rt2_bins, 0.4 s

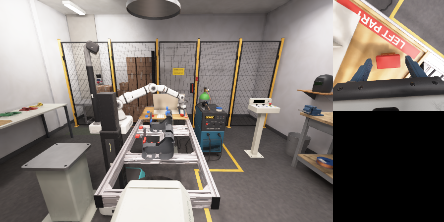R 362 -690 85, 8 -10 -99, -77 -64 0, 77. Base. Camera -1298 -544 638, 95 3 -30, 3 -100 0

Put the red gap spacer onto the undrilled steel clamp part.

0 128 128 127 128 128 128 170 128 128 128
